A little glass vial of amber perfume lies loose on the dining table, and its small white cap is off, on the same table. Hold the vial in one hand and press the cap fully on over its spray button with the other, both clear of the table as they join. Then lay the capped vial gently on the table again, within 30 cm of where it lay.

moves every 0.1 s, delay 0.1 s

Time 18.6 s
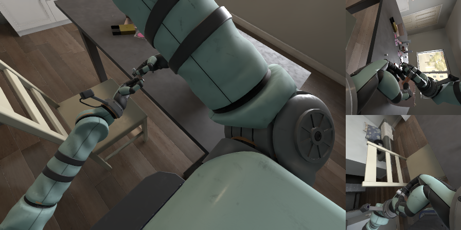C559 R479583330435509424452573549000t516530590i516546590m505537552e484515312 L486586331582458539515449415003t514474591i516454592m506463562e428608227

Lt501498498i501504497m500500498
hold
Lt501496498i501506497m500500497
Lt500497499i501505498m500500497
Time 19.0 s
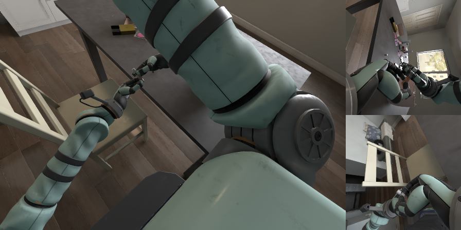C559 R479583330435509424452573549000t515530590i516546590m505537552e484515312 L486586331582458539515449415002t515473590i516454592m506463560e428608227

hold
Lm500500497
Li501505498
hold
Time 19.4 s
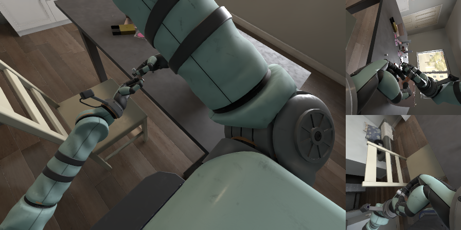C559 R479583330435509424452573549000t515530590i516546590m505537552e484515312 L486586331582458539515449415002t514474590i516454592m506463557e428608227

Lm500500497
hold
hold
hold
hold
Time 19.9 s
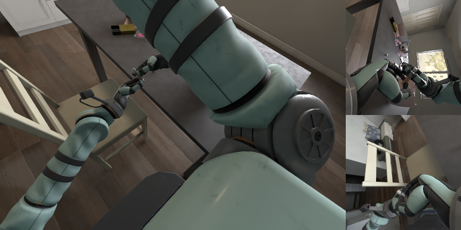C559 R479583330435509424452573549000t515530590i516546590m505537552e484515312 L486586331582458539515449415002t514474590i516454592m506463554e428608227

hold
Lt500498500i500503499
Lt499500500i500501500
Lt500501500i500499500
Lt500502500i500498500
Lt500503499i500498499
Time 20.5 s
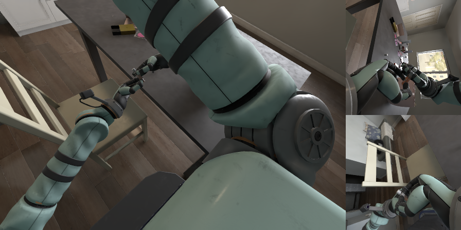C559 R480583330435509424452573549000t515530590i516546590m505538553e484515312 L486586331582458539515450415004t514475590i515453593m506463554e428608227

Lt500503500i500497500
Lt500503500i500496500
Lt500501500i500496500
L501497498t500499500i500496500
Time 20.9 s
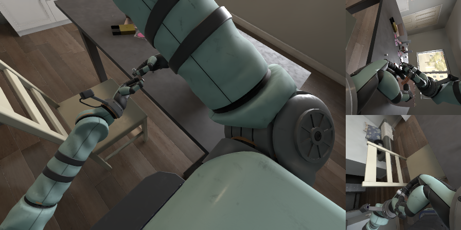C559 R479583330435509424452573549000t515530590i516546590m505538553e484515312 L486586331582458539515450415009t514478590i515450592m506463554e428608227

L501496498
L501496498
hold
hold
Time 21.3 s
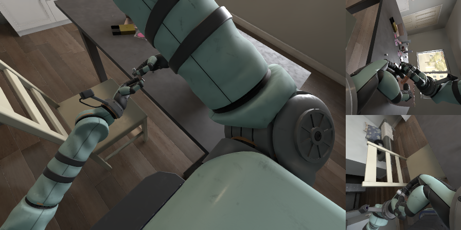C559 R480583330435509424452573549000t515530590i516546590m505538553e484515312 L486586331582458539515449415009t514477590i515448592m506463554e429609226

Lt501498500i500502500m500500508
Lt501495500i501505500
hold
Lt500496500i501505500
Li500500499
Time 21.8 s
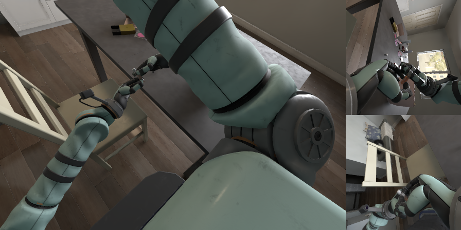C559 R480583330435509424452573549000t515530590i516546590m505538553e484515312 L486586331582458540515449415003t515473590i515451592m506463562e429609226

Lt500499499i501504498
Lt501491495i502511493m500500498
Lt502484490i504518488m500500497
Lt502482488i504519486
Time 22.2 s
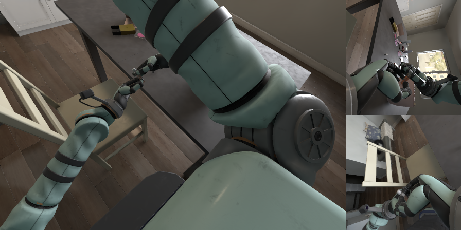C559 R479583330435509424452573549000t515530590i516546590m505537553e484515312 L486586331582458539515449415001t515471589i515453591m506463561e429609226

Lt503481489i505519487m500500497
Li504519487m500500497
hold
Lm500500497
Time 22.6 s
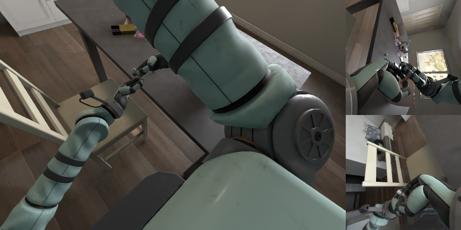C559 R479583330435509424452573549000t515530590i516546590m505537553e484515312 L486586331582458539515449415000t515470590i516453591m506463557e429609226

Rt501514492i503486490
Rt500505498i501495497
Rt500499500i500501500 Lt502481488m500500498
Rt500499500
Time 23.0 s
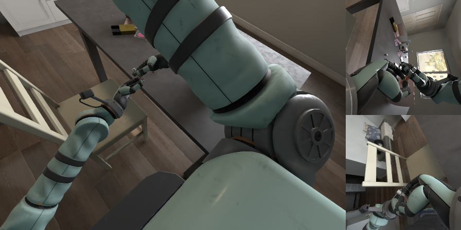C559 R480583330435509424452573549000t515529590i516546590m505537553e484515312 L486586331582458539515449415000t515470590i516453591m506463555e429609226

Rt501499500i500502500
Rt501498500i500502500 Lm500499499
Rt500495500i499507500m500500502
Rt499491501i499509500
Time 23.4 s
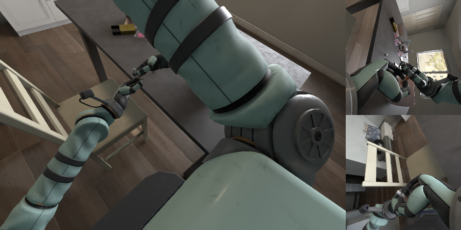C559 R480583330435509424452573549004t515526590i516549591m505537553e484515312 L486586331582458539515449415000t515470590i516453591m506463553e429609226

Rt499491501i499508501m500499508
Rt499497500i499504501
Rt499499500i499503501m500499509
R501498500t499498499i499505500m500502508 L501497499
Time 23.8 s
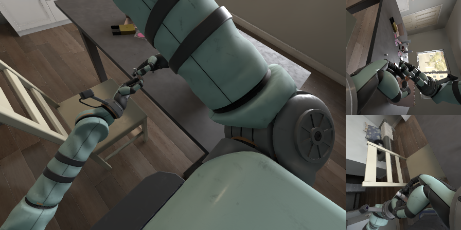C559 R480583330435509424452573549015t514519591i514557591m505536559e484515312 L486586331582458540515449415000t514470589i516453592m506462553e429609226

R502496504m500501507
R503493509m500502506
R505491514501500500500m500501501 Lt504483489i504518487
R505492517503499500500i500501500m500500497 Lt503487493i503514491m500500499
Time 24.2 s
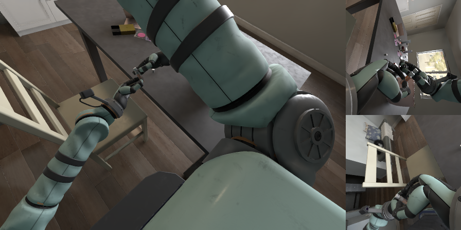C559 R481581334436509424452573549020t514517590i514562591m505537567e486514314 L487586331582458539515450415000t514470589i516453592m506462553e429609227

R505493517506497500500m500499496 Lt502492496i502510494
R505496516511496499500m500499497 Li502509495
R504499515514495498500 Lt502492496
R503500513516494498500m500500499
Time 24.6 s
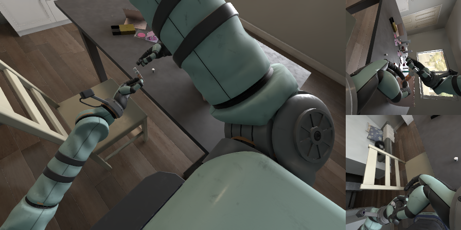C559 R483580342440519423450567555020t514516590i514563591m505536563e487515316 L487586331582458539515450415000t514471590i517453592m506462552e429608226

R503501512517493498500
R503502513517493499500
R504502513517494499500
R504502512517493498500
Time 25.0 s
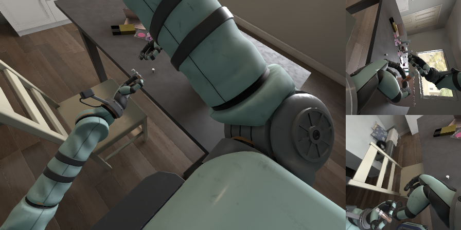C559 R485582349449540424445553565020t514516590i514563591m505537563e486516316 L487586331582458539515450415000t514471590i519454592m506462552e429609226

R503503511517493497500
R502503511516492498500 Li499510494
R503504511516491498500
R503505511516491497500e498504500
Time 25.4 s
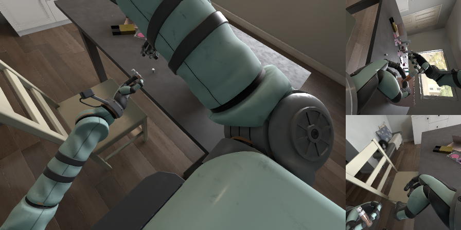C559 R486585355459560431438537569020t514516590i514563591m505536563e484519316 L486586331582458539515450415001t515471590i516454592m506462552e429608226

R502504510516491497500e498503499 Lt503491496i502509495
R502504510516491497500e497507500
R503504510516491497500
R503505510516490497500
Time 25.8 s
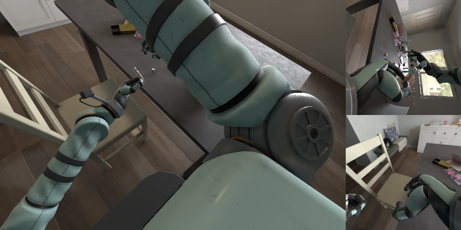C559 R488588360472577443430524567020t514516590i514563591m505536563e484520315 L487586331582458539515450415001t516472590i516454592m506462552e429609226

R502505510516490497500
R502506509515490498500
R502506508515490498500
R502506508515489498500
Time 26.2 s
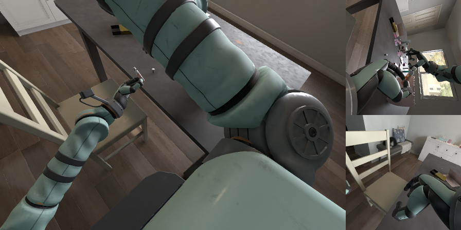C559 R489592366483590460420511559020t514516590i514563591m505536563e482523315 L487586331582458539515450415001t517472590i516454592m506462552e429609226

R502507508515489498500
R502508507515489498500
R502508507514488498500
R502507507514488498500
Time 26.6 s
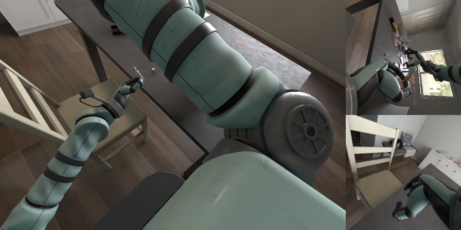C559 R491596371491597479411502546020t514516590i514563591m505536563e482525315 L487586331582458539515450415001t517472590i516454592m506462552e429609226

R502508507514488499500
R502508507514488499500
R502508507514488498500
R502508507515488498500
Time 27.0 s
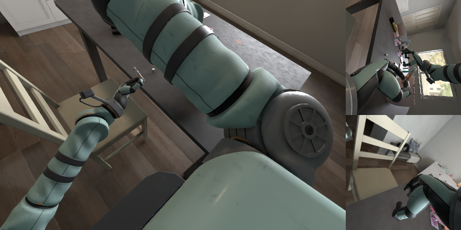C559 R492600375496600499404496528020t514516590i514563591m505536563e482528316 L487586331582458539515450415001t517472590i516454592m506462552e429609226

R502509507515488499500e499513503 Lt500491496
R502509506514488500500e498519503
R502509506514488500500
R502510506514488500500
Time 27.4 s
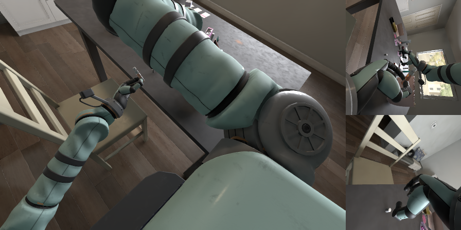C559 R493605379495598520401494508020t514516590i514563591m505536563e482534318 L487585331582458539515450415001t516472590i516454592m506462552e429609226

R503510506513488501500
R503510506513488501500e502520505
R503510506514488500500e501524504
R502510506514487500500e504518506
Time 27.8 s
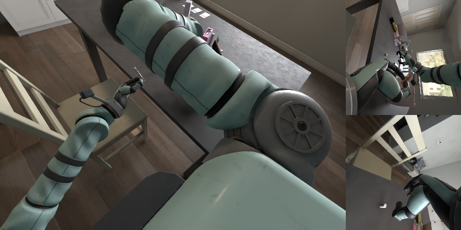C559 R493610384489592538401493488020t514516590i514563591m505536563e483541320 L487586331582458539515450415001t516471590i516454592m506462552e429608226

R502510506514487501500e505520506
R503510506514488501500e504525504
R503512506513489500500e505523505
R501515507510491500500e507521506
